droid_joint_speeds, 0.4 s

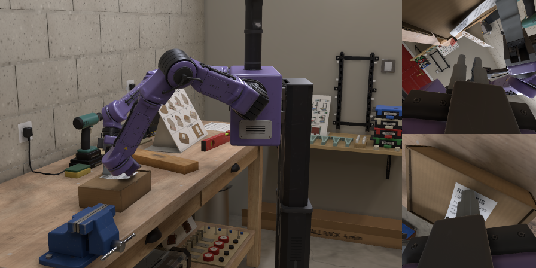R joints 103 -7 54 61 -35 -55 52, 561 130 970, 9 33 -94, 26 -92 -30, 0. L joints 126 35 3 100 70 -80 11, 466 180 1020, 0 -96 -28, 72 -20 67, 14. Torso joints 824. Base. Camera 140 1843 1487, 5 -98 -22, -100 -5 0

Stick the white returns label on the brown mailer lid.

[0.20, 0.04, 0.00, 0.31, -0.04, 0.09, 0.18, 1.00, 0.38, 0.20, -0.38, -0.17, -0.11, -0.51, 0.43, 0.57, -0.001, 0.000, 0.000, 0.000]
